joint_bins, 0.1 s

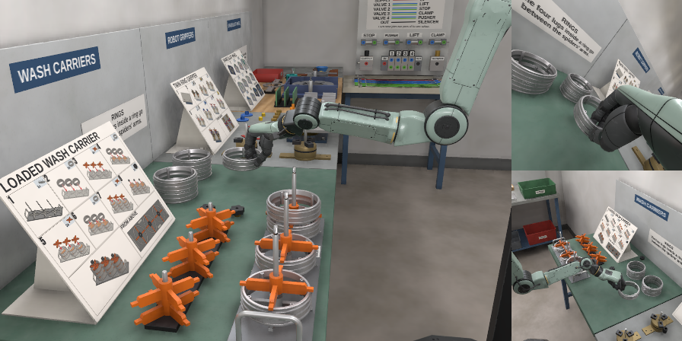R joints 5 7 91 -37 -53 45, 672 -142 79, 26 -22 -94, 73 -59 34, 2, tips 20 47 147, 30 68 150, 7 69 150, -13 50 68. Torso joints 777. Base. Camera 449 1183 543, 16 -92 -35, -99 -16 -2

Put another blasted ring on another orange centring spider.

121 124 142 131 119 123 0 128 128 128 128 128 128 128 127 128 128 129 127 128 128 128 128
